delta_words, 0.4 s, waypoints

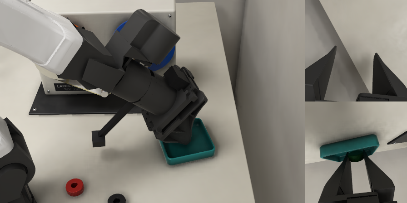R 29 488 489, 66 71 24, -30 -5 95, 27. L -318 388 973, 53 85 2, -63 41 -66, 75. Camera 509, -3 64 76, 100 4 0

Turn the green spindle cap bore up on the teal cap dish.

R down 3 tipaway 0 close 4 L right 0
